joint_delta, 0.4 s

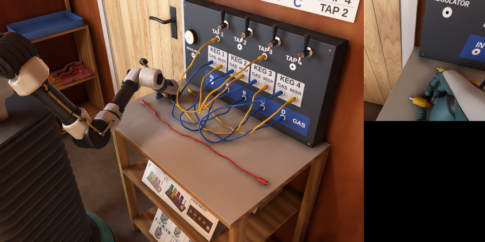R joints 17 19 95 17 -63 44, 571 -328 3, 24 38 -89, 84 -54 0, 14, tips 18 26 106, 17 68 108, 6 44 74, -10 40 67, -21 39 59. Torso joints 296. Base. Camera -508 -947 754, 73 37 -58, 43 -90 -4

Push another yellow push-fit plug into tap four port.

R496496485503522492501t500500500i500501499m500500500r500500499l500500500 B500500500
